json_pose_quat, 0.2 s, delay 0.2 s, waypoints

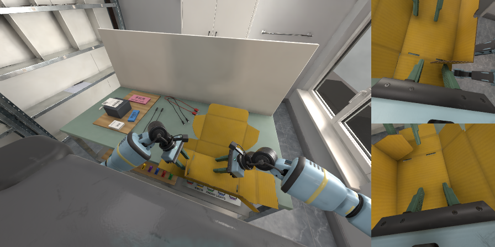R 419 -26 868, 0 68 -73, 100 1 1, 47. L 374 121 886, -1 -55 -83, -100 0 1, 45. Base. Camera 114 27 1425, 66 23 -71, 33 -94 0
{"right": {"position": [0.419, -0.026, 0.868], "rotation": [0.257, -0.655, -0.661, -0.262], "gripper": 0.047}, "left": {"position": [0.374, 0.121, 0.886], "rotation": [0.208, 0.676, -0.678, 0.200], "gripper": 0.045}, "base": [0.000, 0.000, 0.000]}

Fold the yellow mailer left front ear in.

{"right": {"position": [0.416, -0.026, 0.859], "rotation": [0.252, -0.655, -0.663, -0.260]}, "left": {"position": [0.377, 0.097, 0.888], "rotation": [0.208, 0.684, -0.668, 0.205]}}
